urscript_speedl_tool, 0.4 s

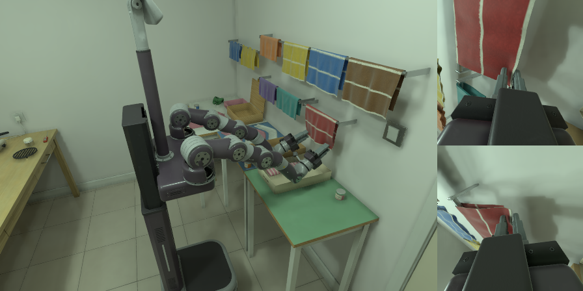R 511 702 1126, 79 -48 38, 43 88 21, 15. L 460 709 1293, 87 -47 13, 46 88 7, 16. Base. Camera 927, -3 50 86, 100 6 0

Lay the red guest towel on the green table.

speedl(in_tool([0.000, -0.002, 0.001, -0.01, 0.00, 0.00]), a=5) # right
rq_move(225) # right
speedl(in_tool([0.000, -0.001, 0.001, -0.01, 0.00, 0.00]), a=5) # left
rq_move(226) # left
set_base([0.000, 0.000, 0.000])
